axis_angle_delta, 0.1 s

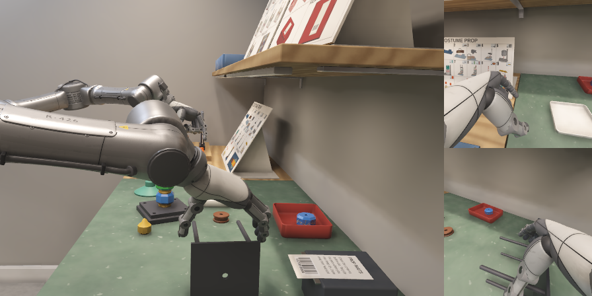R 592 -505 106, 10 39 -91, 97 -26 0, 104, tips 8 -15 130, 25 117 132, 7 118 133, -11 118 129. L 755 149 162, 7 -53 -84, -99 -12 0, 40, tips 12 -12 134, 16 -89 135, 7 -47 80, -11 -43 71. Base. Camera 352 -1077 360, 38 91 -18, 93 -38 3

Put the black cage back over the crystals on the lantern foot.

right position: 0.0 0.2 -1.2; rotation: 0.54 -0.47 -0.70 0.1; thumb: -0.1 0.0 -0.1; index: 0.0 -0.4 0.2; middle: 0.0 -0.3 0.1; ring: 0.0 0.0 0.0
left position: 0.0 0.0 0.0; rotation: -0.98 -0.17 -0.03 0.1; gripper: 4.0; thumb: 0.1 0.0 0.0; index: 0.0 0.0 0.0; middle: 0.0 0.0 0.0; ring: 0.0 0.0 0.0
base: 0.0 0.0 0.0
